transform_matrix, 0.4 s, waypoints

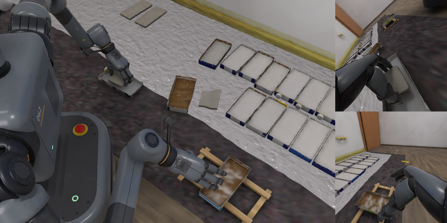R 522 -43 226, 50 33 -80, 66 -75 10, 96, tips 17 -13 122, 29 106 123, 6 107 125, -18 107 121. L 256 562 37, 1 -1 -100, -75 66 -2, 77, tips 17 3 124, 28 -90 124, 6 -90 125, -14 -43 56. Camera 353 -541 1095, 7 64 -77, 99 -11 0
right matrix: 0.566 0.656 0.499 0.522 0.575 -0.748 0.331 -0.043 0.591 0.099 -0.801 0.226; gripper: 0.096; thumb: 0.017 -0.013 0.122; index: 0.029 0.106 0.123; middle: 0.006 0.107 0.125; ring: -0.018 0.107 0.121
left matrix: -0.663 -0.749 0.014 0.256 -0.749 0.663 -0.010 0.562 -0.002 -0.017 -1.000 0.037; gripper: 0.077; thumb: 0.017 0.003 0.124; index: 0.028 -0.090 0.124; middle: 0.006 -0.090 0.125; ring: -0.014 -0.043 0.056

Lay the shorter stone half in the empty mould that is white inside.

right index: 0.029 0.106 0.124
left matrix: -0.663 -0.749 0.014 0.256 -0.749 0.662 -0.009 0.562 -0.002 -0.017 -1.000 0.029; gripper: 0.062; thumb: 0.018 -0.013 0.125; index: 0.027 -0.082 0.125; middle: 0.006 -0.082 0.123; ring: -0.013 -0.043 0.056
